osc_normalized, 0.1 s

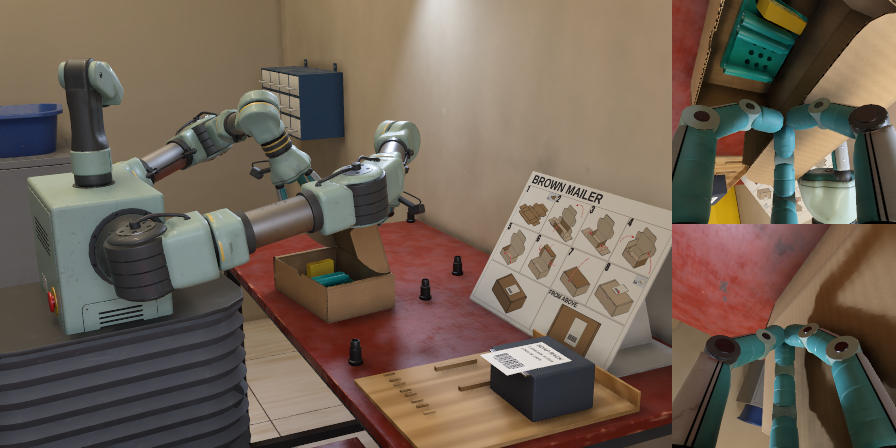R 604 89 149, 0 51 -86, -100 -2 -1, 0, tips 0 -7 147, 7 4 147, -6 4 147. L 485 112 201, 45 -5 -89, 44 88 17, 5, tips 0 11 134, 8 -5 132, -10 -5 134. Base. Camera -215 -1323 604, 45 85 -26, 88 -47 -3

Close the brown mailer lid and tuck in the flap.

[-0.022, -0.004, -0.016, 0.000, 0.000, 0.000, 1.00, 0.000, 0.000, 0.000, 0.000, 0.000, 0.000, 0.000, 0.000, 0.000, -0.020, -0.009, -0.045, -0.015, -0.029, -0.008, 0.91, 0.000, -0.004, -0.006, 0.000, 0.000, 0.000, 0.000, 0.000, 0.000, 0.000, 0.000, 0.000]
